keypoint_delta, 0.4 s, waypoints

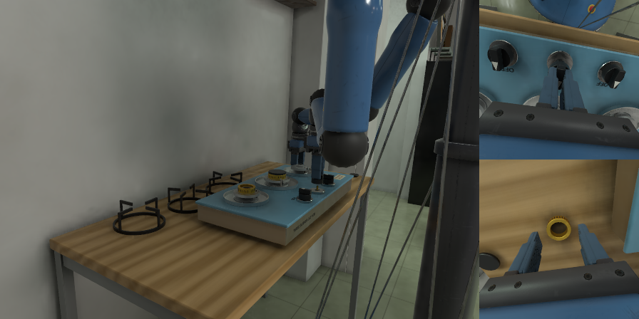R 262 347 1447, 0 100 0, -55 0 -83, 58. L 247 265 1013, 0 100 0, -56 0 -83, 11. Base. Camera 394, 0 22 98, 100 -2 0

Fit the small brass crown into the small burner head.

R500516500500500500500500500 L502518497506500510494500494 B500500500
